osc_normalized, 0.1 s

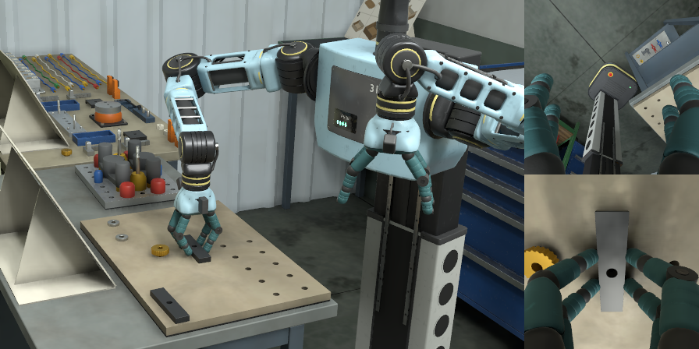R 376 -221 36, 1 0 -100, -96 28 0, 24, tips 18 -20 131, 19 21 132, -19 20 132, -19 -20 132. L 433 317 334, 0 0 -100, 57 -82 0, 112, tips 19 66 131, 19 -66 131, -19 -66 131, -19 66 131. Base. Camera 1463 1096 831, -65 -67 -35, -73 68 5

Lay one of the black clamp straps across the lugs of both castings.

[0.000, 0.000, 0.000, 0.000, 0.000, 0.000, 0.86, 0.000, 0.016, -0.003, 0.000, -0.022, -0.009, 0.000, -0.025, -0.014, 0.000, 0.024, -0.014, 0.000, 0.000, 0.000, 0.000, 0.000, 0.000, -1.00, 0.000, 0.000, 0.000, 0.000, 0.000, 0.000, 0.000, 0.000, 0.000, 0.000, 0.000, 0.000, 0.000, 0.000, 0.000]
